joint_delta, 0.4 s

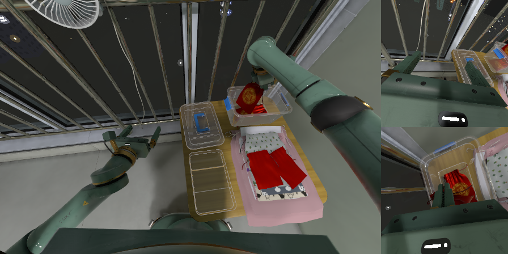R joints 90 23 -61 56 72 -124 -23, 736 -338 668, 12 -52 -84, -99 -3 -12, 3. L joints 4 35 -28 138 -14 -57 -108, 505 191 652, 92 -12 -36, -9 -99 9, 110. Torso joints 83. Base. Camera 267 2 1090, 50 1 -87, 2 -100 0

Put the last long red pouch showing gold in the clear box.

R450491467400392701420499 L500500500500499501500500 B500500500
